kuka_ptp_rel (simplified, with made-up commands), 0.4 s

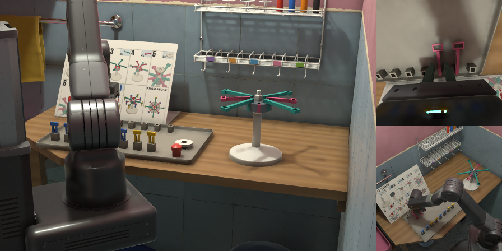R joints -77 49 77 -3 50 -149, 255 539 41, 5 5 -100, -74 67 0, 24. Torso joints 421. Base. Camera -300 -1208 609, 43 85 -31, 90 -45 1

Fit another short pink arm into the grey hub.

PTP_REL {A1 0.03, A2 0.52, A3 0.00, A4 -0.01, A5 -0.39, A6 0.00}
GRIP(0.0)
